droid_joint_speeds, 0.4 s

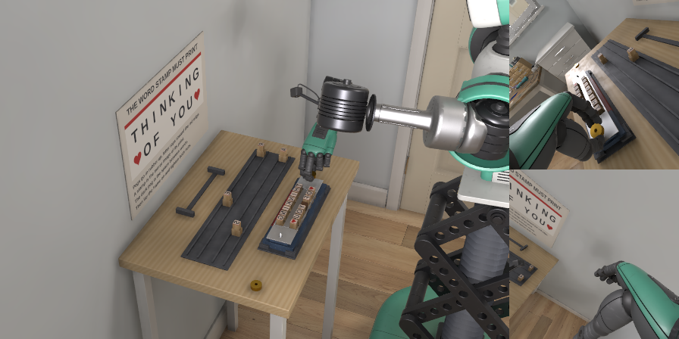R joints -2 138 40 109 118 -67 47, 442 -179 1278, 0 0 -100, 100 0 0, 96, tips 15 -12 123, 21 106 124, 4 106 125, -13 107 122, -28 104 102. L joints 103 19 -116 100 84 -104 166, 431 112 901, 0 3 -100, -6 -100 -3, 17, tips 15 -31 124, 24 -62 125, 6 -64 125, -10 -43 56, -22 -42 51. Torso joints 278. Base. Camera 45 1426 1939, 30 -74 -60, -92 -38 0

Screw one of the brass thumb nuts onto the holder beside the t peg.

[0.00, 0.00, 0.00, 0.00, 0.00, 0.00, 0.00, 0.00, 0.000, 0.000, 0.000, 0.000, 0.000, 0.000, 0.000, 0.000, 0.000, 0.000, 0.000, 0.000, 0.000, 0.000, 0.000, 0.00, 0.00, 0.00, 0.00, 0.00, 0.00, 0.00, 0.97, 0.001, 0.001, 0.003, 0.000, -0.003, 0.002, 0.000, 0.000, 0.000, 0.000, 0.000, 0.000, 0.000, 0.000, 0.000, 0.000, 0.000, 0.000, 0.000]
